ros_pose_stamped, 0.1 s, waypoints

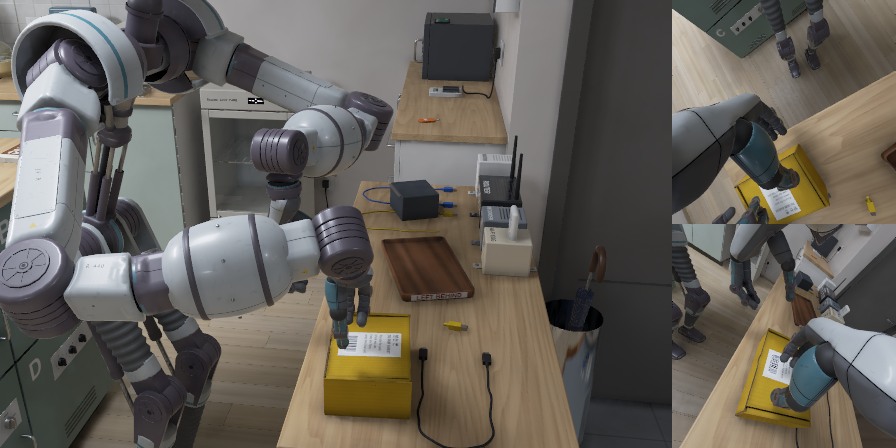R 625 -309 149, 1 0 -100, -5 100 0, 52, tips 21 22 153, 30 94 154, 6 94 154. L 514 -162 171, 65 11 -75, 73 18 66, 70, tips 21 -13 154, 30 -103 155, 6 -103 155. Base. Camera 931 -1297 820, -29 86 -42, 95 31 0
right_pose: {position: {x: 0.6251, y: -0.3089, z: 0.1485}, orientation: {x: -0.025, y: 1.000, z: -0.002, w: 0.004}}
right_gripper: {position: 0.0517}
right_thumb: {thumb_x: 0.0214, thumb_y: 0.0222, thumb_z: 0.1529}
right_index: {index_x: 0.0302, index_y: 0.0942, index_z: 0.1544}
right_middle: {middle_x: 0.0055, middle_y: 0.0945, middle_z: 0.1543}
left_pose: {position: {x: 0.5135, y: -0.1616, z: 0.1708}, orientation: {x: 0.582, y: 0.731, z: 0.265, w: 0.237}}
left_gripper: {position: 0.0699}
left_thumb: {thumb_x: 0.0211, thumb_y: -0.0128, thumb_z: 0.1537}
left_index: {index_x: 0.0298, index_y: -0.1030, index_z: 0.1548}
left_middle: {middle_x: 0.0057, middle_y: -0.1033, middle_z: 0.1547}
base: {forward: 0.0000, left: 0.0000, turn_left: 0.000}

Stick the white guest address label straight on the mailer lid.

right_pose: {position: {x: 0.6294, y: -0.3760, z: 0.1711}, orientation: {x: -0.028, y: 1.000, z: -0.005, w: 0.002}}
right_gripper: {position: 0.0698}
right_thumb: {thumb_x: 0.0214, thumb_y: 0.0131, thumb_z: 0.1530}
right_index: {index_x: 0.0302, index_y: 0.1027, index_z: 0.1545}
right_middle: {middle_x: 0.0055, middle_y: 0.1030, middle_z: 0.1543}
left_pose: {position: {x: 0.5137, y: -0.1622, z: 0.1703}, orientation: {x: 0.580, y: 0.732, z: 0.266, w: 0.239}}
left_gripper: {position: 0.0703}
left_thumb: {thumb_x: 0.0212, thumb_y: -0.0126, thumb_z: 0.1537}
left_index: {index_x: 0.0298, index_y: -0.1032, index_z: 0.1548}
left_middle: {middle_x: 0.0057, middle_y: -0.1035, middle_z: 0.1547}
base: {forward: 0.0000, left: -0.0002, turn_left: 0.000}
